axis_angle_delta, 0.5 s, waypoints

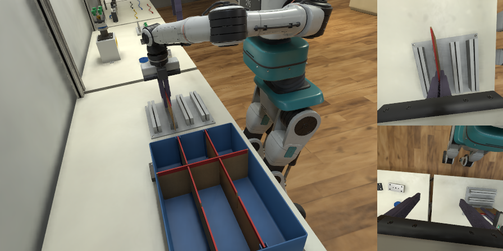R 385 -215 289, 0 0 -100, 0 100 0, 128. L 506 111 61, 0 0 -100, -100 -6 0, 3. Base. Camera 516 947 559, -7 -80 -59, -98 18 -12

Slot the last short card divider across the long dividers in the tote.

right position: 0.0 0.0 0.0
left position: 0.0 0.8 9.1; rotation: 0.21 -0.89 0.40 0.1; gripper: 0.0
